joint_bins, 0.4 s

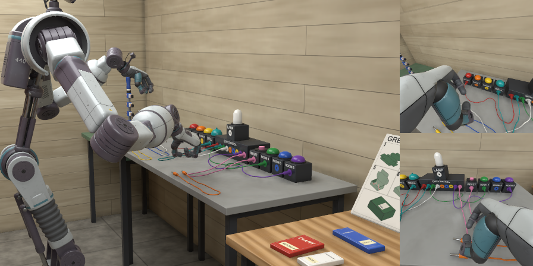R joints 23 55 -36 126 29 -58 78, 540 -176 78, 2 48 -88, 97 -23 -10, 7, tips 24 38 133, 26 78 135, 9 54 92. L joints 22 49 1 135 33 -91 79, 586 343 302, 30 -35 -89, -76 -65 -1, 10, tips 25 -37 133, 26 -80 135, 9 -55 93. Torso joints 539. Base. Camera -354 -2067 553, 45 88 -17, 89 -46 -1

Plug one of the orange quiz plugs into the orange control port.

129 113 116 109 123 134 124 9 128 131 127 128 125 127 127 128 127 129 128 128 128 128 128 128 21 128 128 128 128 128 128 128 128 128 127 128 128 128
